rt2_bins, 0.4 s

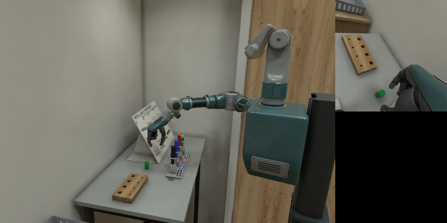R 581 -143 148, -2 0 -100, 70 71 -1, 23, tips 15 20 124, 15 73 125, 7 44 74, -10 40 66, -22 39 59. Base. Camera 1 799 617, 46 -85 -26, -88 -48 1

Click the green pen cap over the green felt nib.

0 161 140 78 127 127 125 192 128 128 128 128 128 128 128 128 128 128 128 128 128 128 128 128 128 128
